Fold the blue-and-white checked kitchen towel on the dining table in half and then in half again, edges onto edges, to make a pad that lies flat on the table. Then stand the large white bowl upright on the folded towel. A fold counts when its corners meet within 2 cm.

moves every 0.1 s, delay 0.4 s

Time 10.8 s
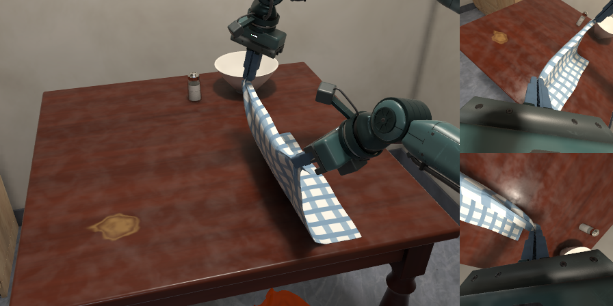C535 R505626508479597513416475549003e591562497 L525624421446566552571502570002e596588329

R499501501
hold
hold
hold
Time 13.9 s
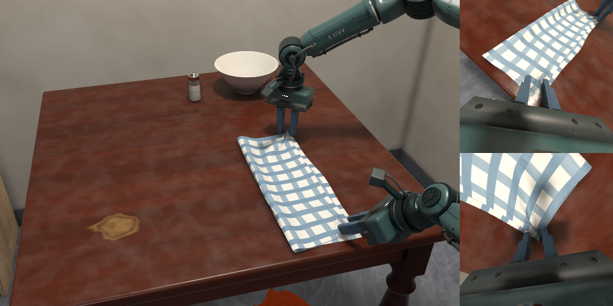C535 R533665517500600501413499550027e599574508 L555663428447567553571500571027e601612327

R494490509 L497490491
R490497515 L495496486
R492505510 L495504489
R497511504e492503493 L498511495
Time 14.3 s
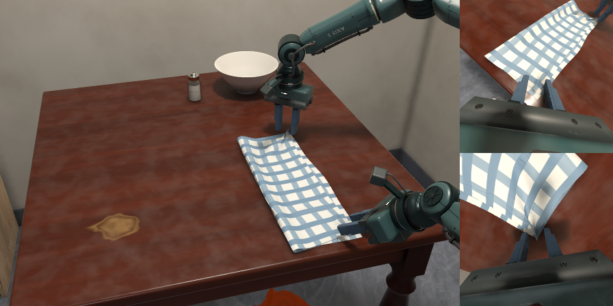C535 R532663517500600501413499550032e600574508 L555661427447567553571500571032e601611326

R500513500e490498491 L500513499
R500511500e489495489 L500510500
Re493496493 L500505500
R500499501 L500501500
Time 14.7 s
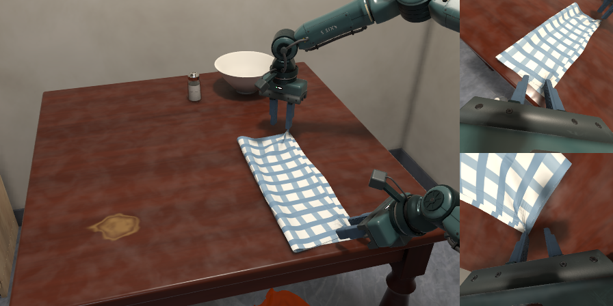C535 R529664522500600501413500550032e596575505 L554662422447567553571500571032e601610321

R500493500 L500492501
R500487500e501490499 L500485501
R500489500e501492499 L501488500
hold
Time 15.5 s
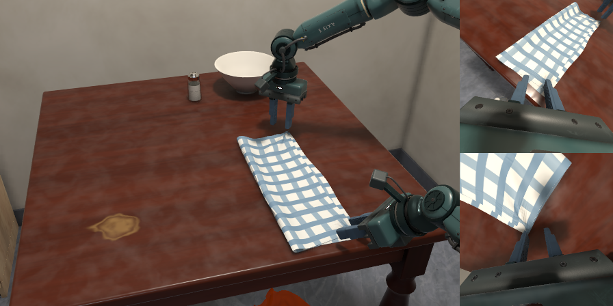C535 R529662522499600501413499549032e593571502 L554660422447567553571500571032e601610321

R501475490499505500506 L508476486
R500480478500510499500 L506477481
R500485465500516499510 L505479475
R500490454500521499500 L504480470e507481471
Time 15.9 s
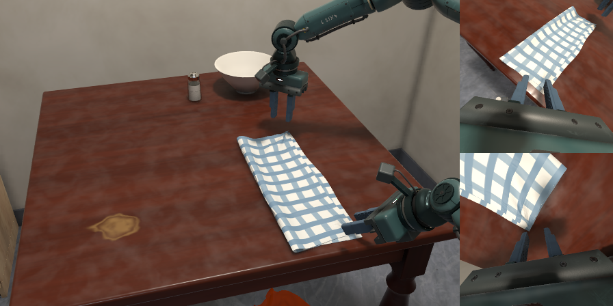C535 R529655521499600501413499550032e595568503 L556654420447567553571500571032e601606319

R501495447500525499508 L502480467
R501496443500527499500 L502481465
R501497444500527499505 L502482465
R501498449500524499500e491487479 L502483465
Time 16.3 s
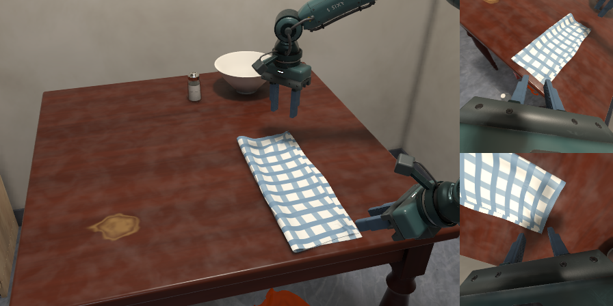C535 R529647510499600500425499566045e597559501 L558644410447567553571500571032e602601309

R501499456499520499500e494497490 L502484463e520482469
R501501466499515500500e496501496 L502486461e524482468
R501503475500509500500e496503498 L502488459
R500505483500504500500e496505499 L503490457
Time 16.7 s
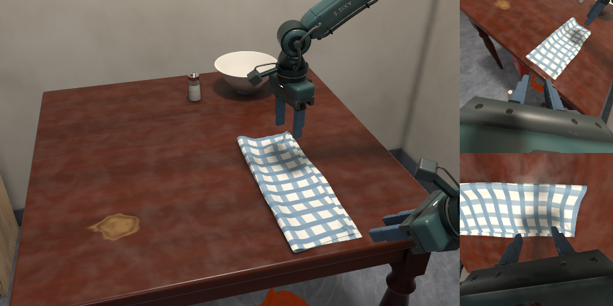C535 R530645485500600501456499590058e593549491 L559636395447567553571500571032e607593295

R500507489499501500503e496506500 L503491456
R500507491e496506500 L503491457
R500507491500500500500e496506500 L502492459
R500504494 L501495475
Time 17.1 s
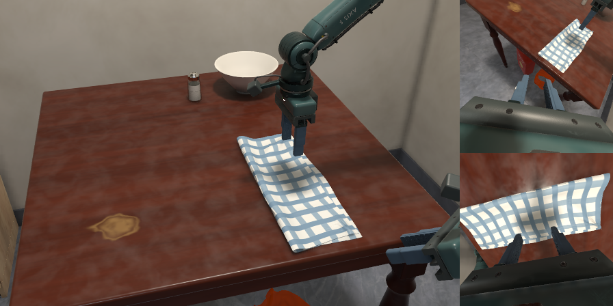C535 R530647470500600500474500597058e590549488 L560629374447567553571500571032e622585277

L500498492
hold
hold
R498512500
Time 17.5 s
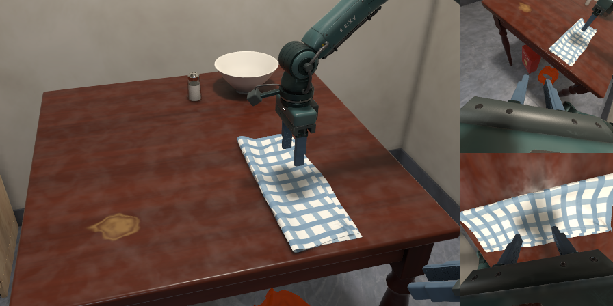C535 R530649467500600500474500597061e589551487 L561626359447567553571500571032e633582269

R496524500
R496528501
R497524500
R498519500
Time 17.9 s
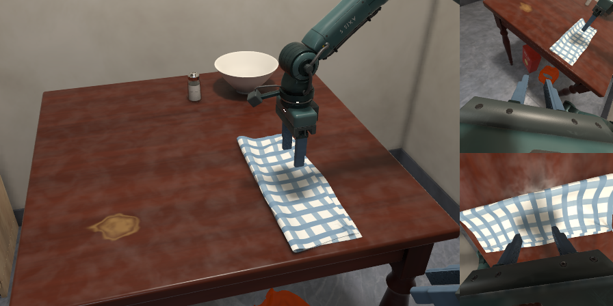C535 R530650467500600500474500597061e589551487 L561626358447567553571500571032e634581268

R499516500
R499510500
hold
hold
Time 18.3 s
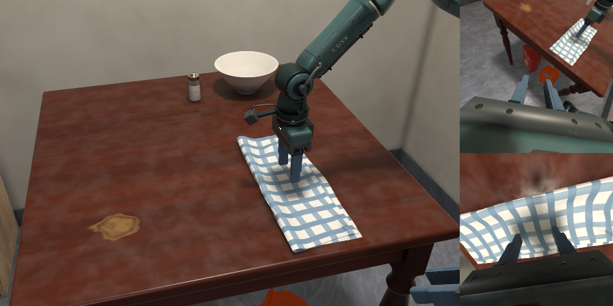C535 R529661467500600500474501597061e584557485 L561626358447567553571500571032e634581268

hold
hold
R500501500
R500502500
R500503500
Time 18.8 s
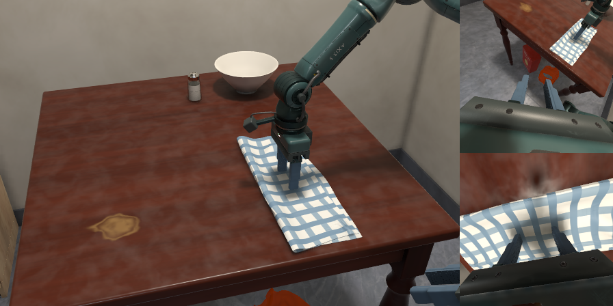C535 R528665467500600499474501597061e583560485 L561626358447567553571500571032e634581268

R500504500
R500504500
R500503500
R500502500
R500503500
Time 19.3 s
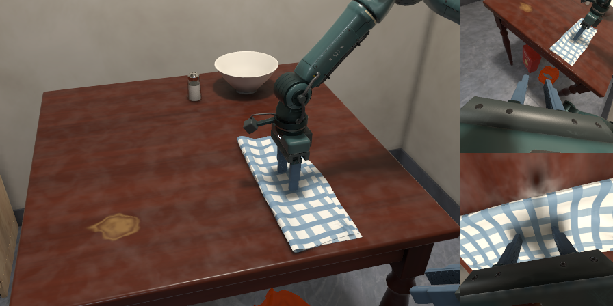C535 R528666467500600499474501597061e582560485 L561626358447567553571500571032e634581268

hold
hold
R500502500500500500497
R501503501
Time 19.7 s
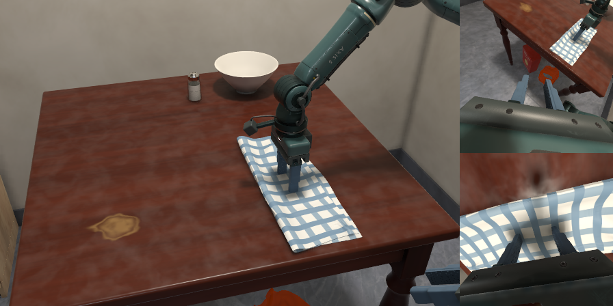C535 R528667467500600500474500597061e582561484 L561626358447567553571500571032e634581268

R501503501500500500497
R501503500500500499497
R501503500499500499500
R502503500499500500497
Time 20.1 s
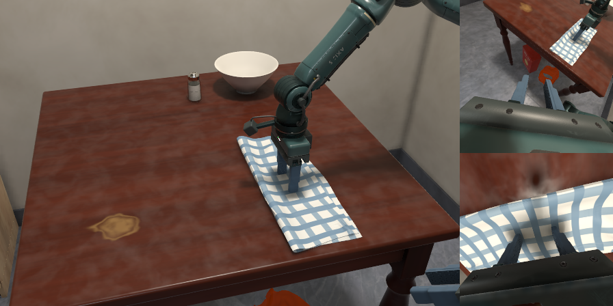C535 R528667467499600500474500597058e582561484 L561626358447567553571500571032e634581268

hold
R501503499499500499497
hold
R501503500499500499497
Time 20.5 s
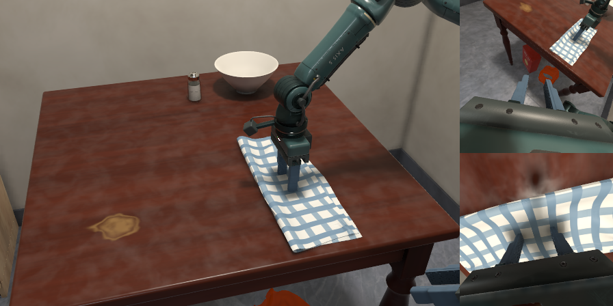C535 R528667467499600501474499597052e582561484 L561626358447567553571500571032e634581268

R502503500
R502504500499500500497
hold
R502503500500500499497
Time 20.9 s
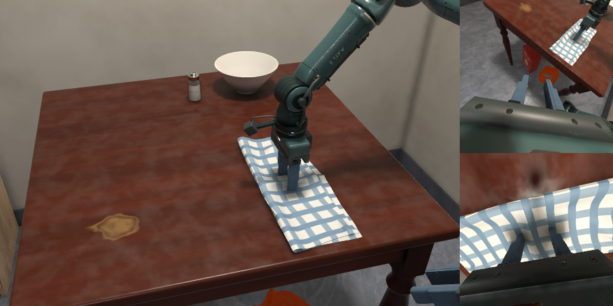C535 R528667467499600500474499597047e582561484 L561626358447567553571500571032e634581268

hold
R501503500499500499497
hold
R501503500499500499497
